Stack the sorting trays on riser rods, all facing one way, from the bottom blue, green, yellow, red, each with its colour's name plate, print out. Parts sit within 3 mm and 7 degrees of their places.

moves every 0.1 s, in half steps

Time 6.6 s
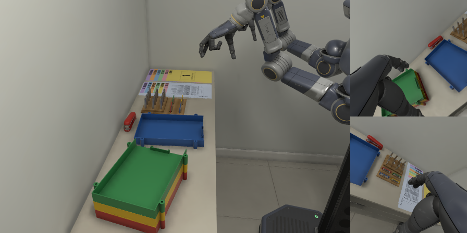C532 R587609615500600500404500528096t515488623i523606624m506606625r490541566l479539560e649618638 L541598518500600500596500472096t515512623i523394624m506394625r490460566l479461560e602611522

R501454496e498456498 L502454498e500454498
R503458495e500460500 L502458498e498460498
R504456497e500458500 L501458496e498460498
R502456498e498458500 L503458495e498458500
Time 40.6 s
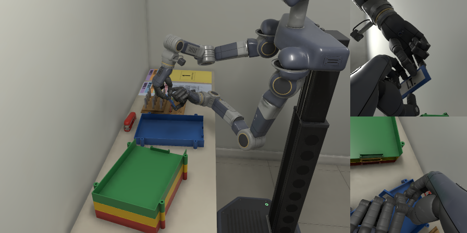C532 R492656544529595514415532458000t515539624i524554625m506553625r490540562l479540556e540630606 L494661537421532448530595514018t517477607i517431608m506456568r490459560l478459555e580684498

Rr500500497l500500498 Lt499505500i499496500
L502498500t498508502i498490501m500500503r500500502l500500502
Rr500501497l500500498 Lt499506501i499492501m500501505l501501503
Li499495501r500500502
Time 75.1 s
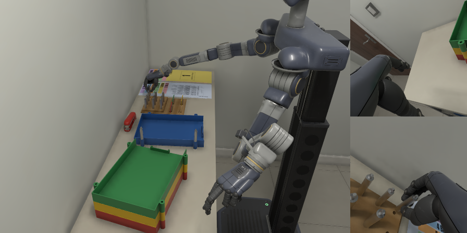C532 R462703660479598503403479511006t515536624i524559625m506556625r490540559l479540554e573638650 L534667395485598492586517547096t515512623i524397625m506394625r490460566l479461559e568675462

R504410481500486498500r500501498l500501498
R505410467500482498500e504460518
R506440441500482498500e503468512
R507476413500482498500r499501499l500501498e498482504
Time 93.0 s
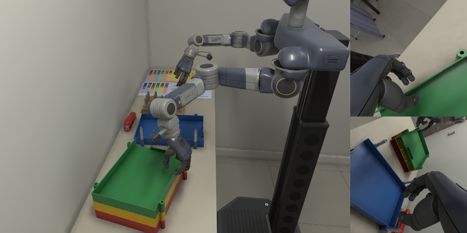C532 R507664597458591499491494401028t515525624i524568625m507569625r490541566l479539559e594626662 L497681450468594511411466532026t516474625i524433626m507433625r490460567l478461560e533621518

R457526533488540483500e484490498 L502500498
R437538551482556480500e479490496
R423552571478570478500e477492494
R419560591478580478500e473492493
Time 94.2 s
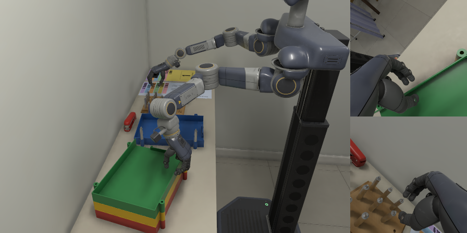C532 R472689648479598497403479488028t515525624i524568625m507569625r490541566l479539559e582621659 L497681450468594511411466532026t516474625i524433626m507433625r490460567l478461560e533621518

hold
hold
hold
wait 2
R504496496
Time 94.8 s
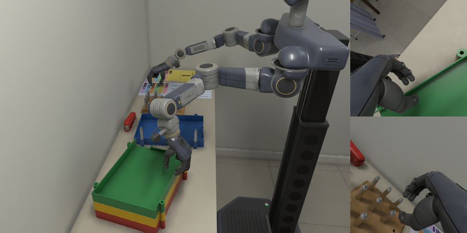C532 R472689648479598497403479489028t515525624i524568625m507569625r490541566l479539559e582621659 L497681450468594511411466532026t516474625i524433626m507433625r490460567l478461560e533621518

hold
hold
R502498498
hold
R502506496
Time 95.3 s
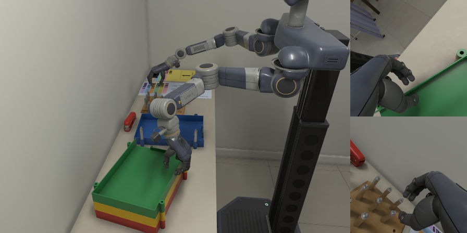C532 R472689647479598497403479489028t515525624i524568625m507569625r490541566l479539559e582621659 L497681450468594511411466532026t516474625i524433626m507433625r490460567l478461560e533621518

R502524496
R504540498502500500500
R504550498
R504554498t500505500i500496500m500495500
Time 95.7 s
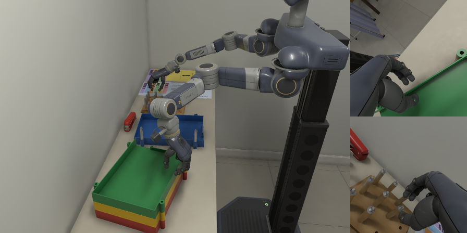C532 R472698647480598498403479489028t515525624i524568625m507569625r490541566l479539559e581627658 L497681450468594511411466532026t516474625i524433626m507433625r490460567l478461560e533621518

R502554498e488540485
R502550498t500505500i500496500m500495500
R502540498t500504500i500496500m500495500
R504526498t500504500i500496500m500495500
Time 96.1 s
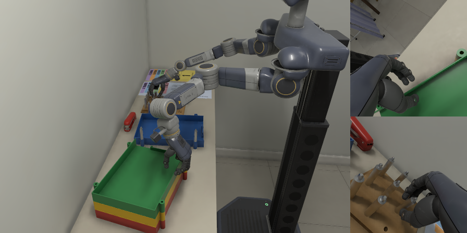C532 R472709647480598498403479489015t515531624i524562625m507562625r490541566l479539559e580635655 L497681450468594511411466532026t516474625i524433626m507433625r490460567l478461560e533621518

R504512498t500504500i500496500m500495500
Rt500504500i500496500m500495500
Rt500504500i500496500m500495500
Rt500499500i500495500m499500500
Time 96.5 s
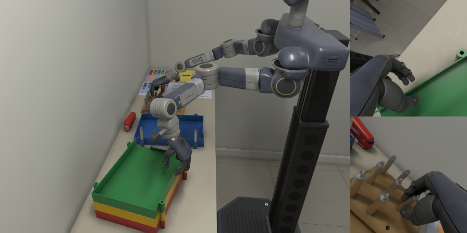C532 R472710647479598498403479489008t515534625i524558625m507557626r490541566l479539559e580636654 L497681450468594511411466532026t516474625i524433626m507433625r490460567l478461560e533621518

Ri500495500m500501500
Rt500506498i500499499m500497498r500500499
R502490498t501509498i499500499m500495499r500500497l500500498
R502476498t501508498m500496499
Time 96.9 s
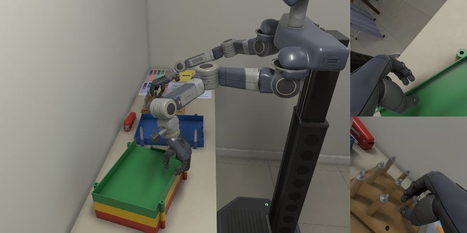C532 R472709647480598498403479489007t515534624i524557625m507557625r490541565l479539559e580636655 L497681450468594511411466532026t516474625i524433626m507433625r490460567l478461560e533621518

R506454495500498500500t501507498i499499499r500500497l500500497
R511432491500494500500t500507498i499497499m500495498r500500497e506458517
R518416484500488500500r500500497l501500498e514450521
R528408477500480498500t500507498i500497499r500500497l501501498e522456520
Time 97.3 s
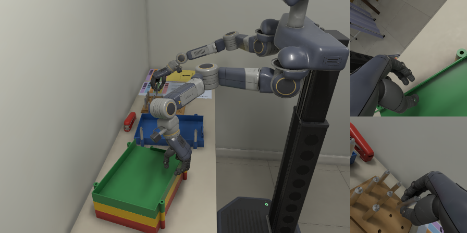C532 R474696646480598497403479484007t516535624i523557625m507557626r490541561l479539556e583627659 L497681450468594511411466532026t516474625i524433626m507433625r490460567l478461560e533621518

R541420465500476498500t500508498r500500497l500501498e532464519
R561454447500476498500t500509497i500497499m499495497l500500498e540478518
R575484434500478498500t500510497i499496499m499494497r500501498l500500498e550488517
R579500431500478500500r500501498l500501498e548496513
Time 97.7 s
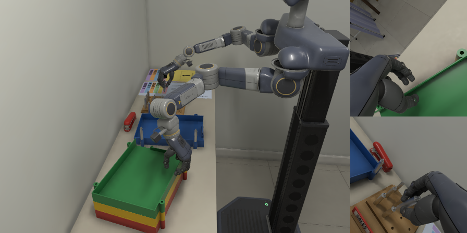C532 R488685633482598494408481466006t516536624i524557625m506557625r490541558l479540553e593621663 L497681450468594511411466532026t516474625i524433626m507433625r490460567l478461560e533621518

R579508431500478500500e543500509
R579514429500476498500r499501498l500501499e537506506
R579516431500476498500e537510504
R579516431500478498500t500508498i499497499m500495498r499501499l500501499e537506504
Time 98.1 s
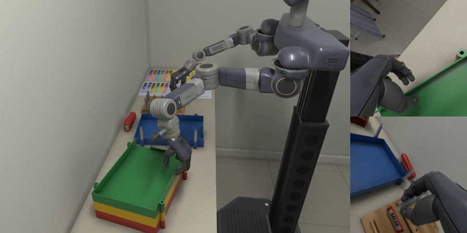C532 R505689619484598491415481450006t516536624i524557625m506557625r490542556l478542551e603621665 L497681450468594511411466532026t516474625i524433626m507433625r490460567l478461560e533621518

R579516431500478498500t500507498i500498499e532506503
R579516431500478498500m500496498r500501500e526504501
R577516431500478498500t499507498l501499501e520498502
R577516431502478498500r500500501e516502500
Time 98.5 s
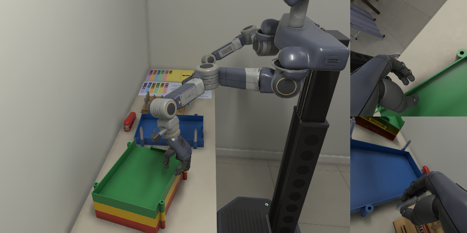C532 R522692604486598489425483437006t515535624i524557625m506557625r490543556l478542551e610620665 L497681450468594511411466532026t516474625i524433626m507433625r490460567l478461560e533621518

R564520443502482500500e508504499
R542524463500488500500
R522522482
R509512493500498498500t500508498m500495498
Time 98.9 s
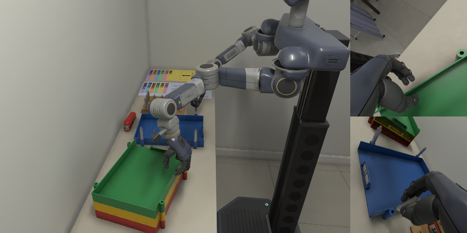C532 R530697597487599489429483431006t515535624i524557625m506557625r490542557l479541552e611622665 L497681450468594511411466532026t516474625i524433626m507433625r490460567l478461560e533621518

R502502498r500501499l500500499
hold
Rt500509497i499497499
R502500498m499494497
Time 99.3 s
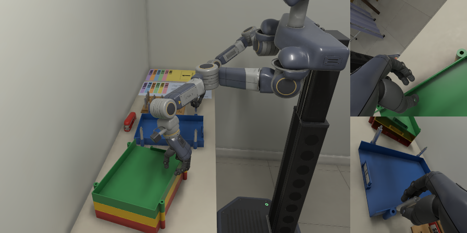C532 R530697597488599489430483431006t515535624i524557625m507557625r490543556l478541551e611622665 L497681450468594511411466532026t516474625i524433626m507433625r490460567l478461560e533621518

R502502498502500500500l500501500
R502506496504500500500
R502508496504500502500t500509497
R502508496504500502500
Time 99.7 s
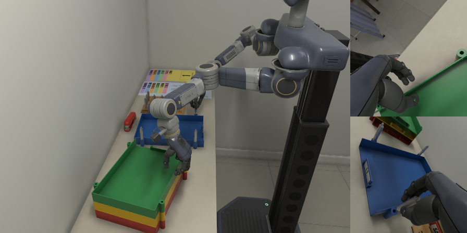C532 R530699597488599491430485431006t515536624i524557625m506557625r490543556l478542551e609621665 L497681450468594511411466532026t516474625i524433626m507433625r490460567l478461560e533621518

R502506498504500500500
R502506498504500500500e484494500
R502512498e486498500
R504516498
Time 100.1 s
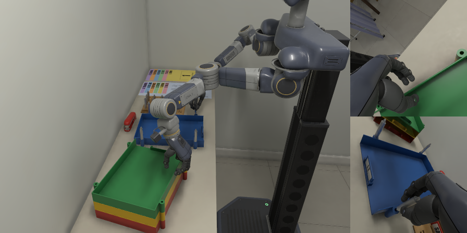C532 R530701597488599493430487430006t515536624i524557625m506557625r490543556l478542551e607621665 L497681450468594511411466532026t516474625i524433626m507433625r490460567l478461560e533621518

R504518498
R502516498
hold
hold
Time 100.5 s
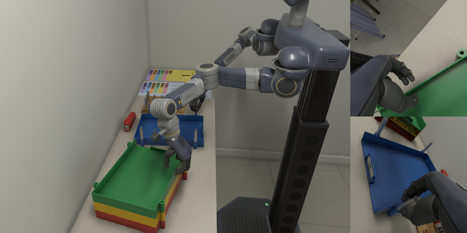C532 R530704597488599493430486430006t515536624i524557625m506557625r490543556l478542551e606623665 L497681450468594511411466532026t516474625i524433626m507433625r490460567l478461560e533621518

Rt500508498m500495498
R502498498t500503499i500499499m500498499
R502496498t500499500i500501500m500501500
R502496498t500498500i500502500m500502500
R502490498t500497500i500504500m500503500
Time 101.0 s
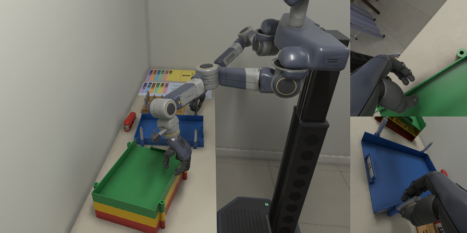C532 R530704596488599493430487430009t515534624i524558625m506558625r490543556l478542551e606623665 L497681450468594511411466532026t516474625i524433626m507433625r490460567l478461560e533621518

R502482498t500496500i500504500m500504500
R502468498t500492500i500508501m500509500r500500503l500500502
R502456498t500494500i500507501r500498506l501498505
R504444498r500499503l501496504
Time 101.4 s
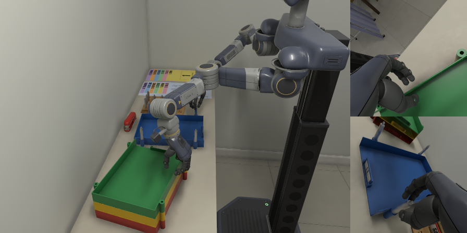C532 R530699596488599493430486430021t515528624i524564625m506565625r490543558l478542552e607619665 L497681450468594511411466532026t516474625i524433626m507433625r490460567l478461560e533621518

R500436498502498500500i500503500m500502500r500498505l501498504
R492440499504492504500r500498504l500500503e494460503
R484446498509484507500l500501503
R475456497511476509500r500500502l500500502
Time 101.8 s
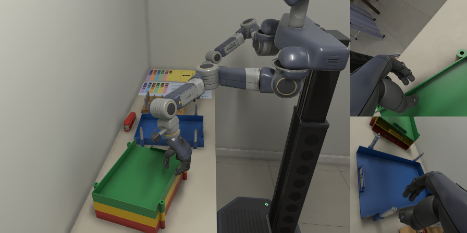C532 R528685597486599496434487426027t515526624i524568625m506568625r490540564l478540558e607611666 L497681450468594511411466532026t516474625i524433626m507433625r490460567l478461560e533621518

R469464495511472511500r500500502
R467466495511470511500
R470466497511470513500l501500501
R472466497512470515500
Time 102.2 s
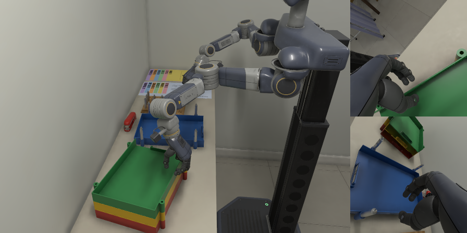C532 R520677596478597500453490412027t515526624i524568625m506568625r490540566l478539559e603613665 L497681450468594511411466532026t516474625i524433626m507433625r490460567l478461560e533621518

R472466497512472515500e471506495
R470466497510472515500e471504495
R470466499508470515500
R470466499508470515500
